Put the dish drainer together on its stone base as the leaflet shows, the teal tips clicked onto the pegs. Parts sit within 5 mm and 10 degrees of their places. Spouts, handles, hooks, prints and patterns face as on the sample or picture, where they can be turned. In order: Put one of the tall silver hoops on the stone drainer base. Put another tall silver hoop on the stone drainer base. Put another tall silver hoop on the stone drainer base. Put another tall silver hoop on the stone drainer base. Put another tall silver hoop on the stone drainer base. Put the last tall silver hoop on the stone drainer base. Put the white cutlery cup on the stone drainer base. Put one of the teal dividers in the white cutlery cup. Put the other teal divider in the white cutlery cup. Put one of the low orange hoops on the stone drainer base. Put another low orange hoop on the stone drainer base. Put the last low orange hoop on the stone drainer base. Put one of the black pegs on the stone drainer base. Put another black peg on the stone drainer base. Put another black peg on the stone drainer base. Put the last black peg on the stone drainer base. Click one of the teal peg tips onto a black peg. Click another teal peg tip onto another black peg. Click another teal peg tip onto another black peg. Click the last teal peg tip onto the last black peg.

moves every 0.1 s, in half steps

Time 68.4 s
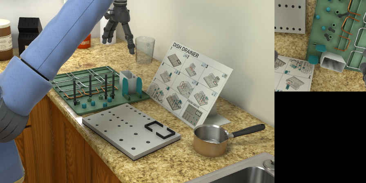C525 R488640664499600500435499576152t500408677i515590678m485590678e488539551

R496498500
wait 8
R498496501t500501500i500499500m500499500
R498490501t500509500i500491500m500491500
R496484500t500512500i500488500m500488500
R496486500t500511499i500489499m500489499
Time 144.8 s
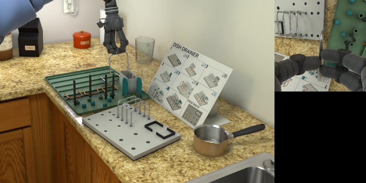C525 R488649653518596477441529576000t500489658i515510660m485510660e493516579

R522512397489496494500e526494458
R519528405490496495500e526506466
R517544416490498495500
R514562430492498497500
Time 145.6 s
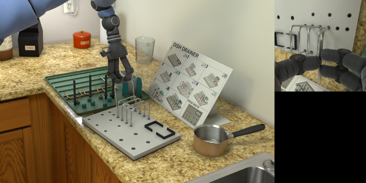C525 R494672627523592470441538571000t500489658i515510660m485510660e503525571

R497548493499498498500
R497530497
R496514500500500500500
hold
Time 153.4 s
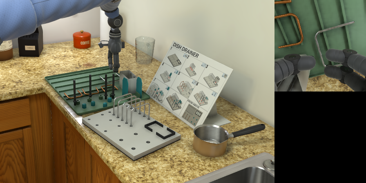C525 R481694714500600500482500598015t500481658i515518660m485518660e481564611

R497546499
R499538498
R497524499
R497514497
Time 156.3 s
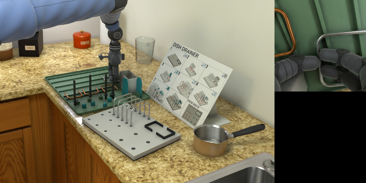C525 R481709713500600500482500598000t500487658i515507660m485512660e480575613

R497500499t500504498i500497499m500497498
Rm500497499
hold
R496498500
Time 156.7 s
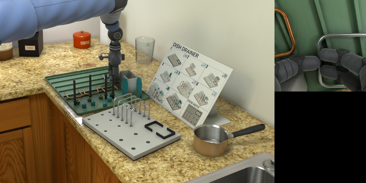C525 R481709713500600500482500598000t500488658i515508660m485511660e480576613

hold
hold
hold
R497490499
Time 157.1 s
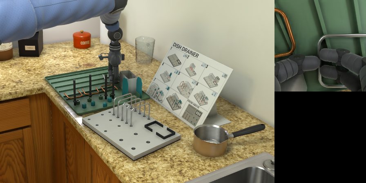C525 R481709713500600500482500598000t500488658i515508660m485510660e480576613

R497480497
R497464499
R497452499
R499438498e494466502
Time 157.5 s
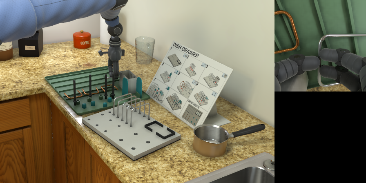C525 R481702713500600500482500598000t500488658i515508661m485510659e481572612

R497424497i500496497m500499500e496454500
R497414497
R497410497
R497404499
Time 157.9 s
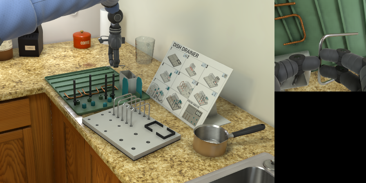C525 R481687713500600501482499598000t500488658i515509661m485510660e482560609

R496400500
R498396494e489442498
R497396486497498499500
R499396475495496498500
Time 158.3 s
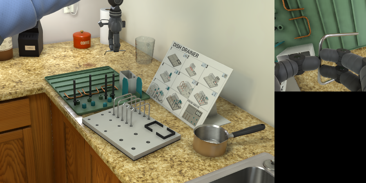C525 R481663711501600500481500598000t500488658i515509661m485510660e483547606

R499408460493494498500
R502424444492490497500
R503444426490486495500e503436469
R504466411488484496500e503432464
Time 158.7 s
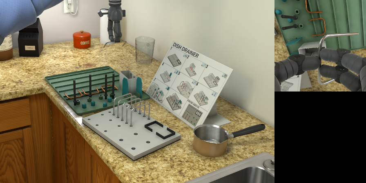C525 R482648698504600495474506596000t500488658i515509661m485510660e485533598

R504482400485482495500e509446462
R507498390483480496500e520468462
R507510390483480494500e522480463
R508514388484480493500e523482461
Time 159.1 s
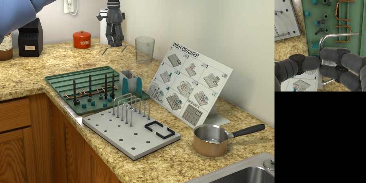C525 R484649676509599486461517590000t500488658i515509661m485510660e489523588

R505514386484480493500i500494496m500501500e522484462
R506514388483480496500e520488464
R504518389483480496500e520492469
R506528395484482493500e520498473
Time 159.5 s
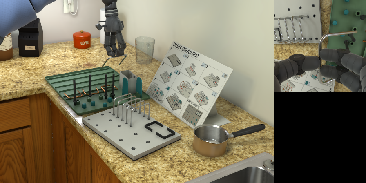C525 R486652652516596478449527581000t500488658i515509661m485511660e494518578

R505540402485482495500e518508480
R504556415487484494500
R502566428490488495500
R501572448492492497500
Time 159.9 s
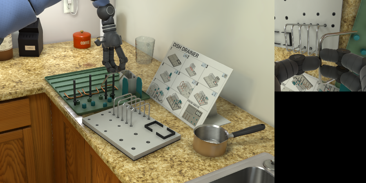C525 R488665635522594472442535573000t500488658i515509661m485511660e499521574

R499572464493494498500e513546516
R497564480e508542521
R496548491e506534515
R497530497
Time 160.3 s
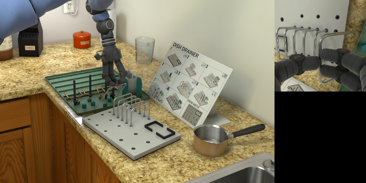C525 R488678631523593470441538571000t500488658i515509661m485511660e500529578

R497516497
R497504499
hold
hold
hold
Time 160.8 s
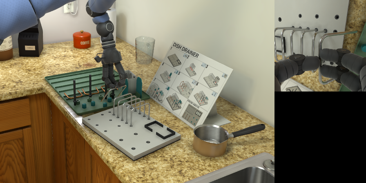C525 R488679631523593470441537571000t500488658i515509661m485511660e501531578

R497488499t500502499i500495496m500499500
R497476499t500501499
R497458499
R499442496503498501500t500501500i500497498m500498499
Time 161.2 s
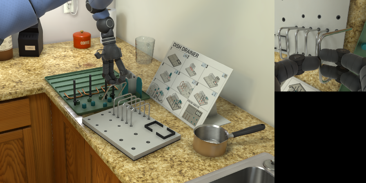C525 R488674631523593471441537571000t500488658i515508659m485511660e501528576

R500420494503500503500e504452460
R504408488505502502500e506446448
R511406483508502505500m500499499e514448430
R515416477510502509500
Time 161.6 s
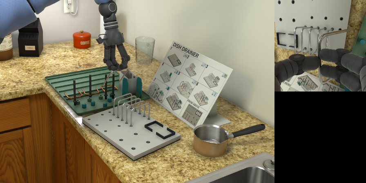C525 R490656628520595476440531574000t500488658i515508660m485511660e502516564

R523436472515504511500
R527464466518504514500
R530500462521504515500
R530532461521504515500
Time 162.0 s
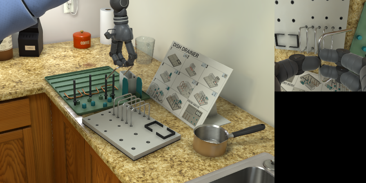C525 R496651621509599489440514578000t500488658i515508660m485511660e512516540

R526562466518504514500e560582401
R520580473517504511500e558602417
R514588482512502508500e547596443
R508582488508502505500e531572469
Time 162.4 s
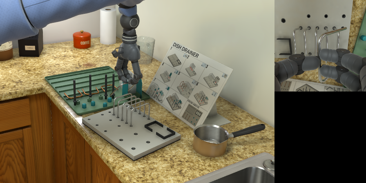C525 R501668616501600499441502581000t500487659i515507659m485511660e523533523

R503570492505502502500e523566482
R498552494e521566483
R497532497503500501500e515550488
R497516499
